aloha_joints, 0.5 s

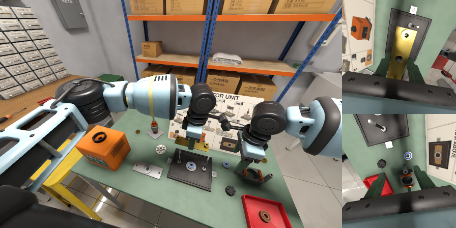R joints 127 43 -108 112 95 -78 -17, 461 -190 935, 0 0 -100, 100 -10 0, 69. L joints 118 10 -93 89 94 -88 -18, 480 -11 961, -1 1 -100, -99 10 1, 40. Torso joints 426. Base. Head 12 40. Camera 187 17 1345, 75 15 -64, 20 -98 0
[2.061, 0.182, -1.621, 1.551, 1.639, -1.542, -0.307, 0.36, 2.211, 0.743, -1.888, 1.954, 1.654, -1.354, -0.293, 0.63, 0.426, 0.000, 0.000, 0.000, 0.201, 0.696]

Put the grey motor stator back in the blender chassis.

[2.052, 0.131, -1.624, 1.505, 1.628, -1.534, -0.302, 0.00, 2.155, 0.949, -1.961, 1.934, 1.563, -1.293, -0.503, 0.67, 0.426, 0.000, 0.000, 0.000, 0.201, 0.697]
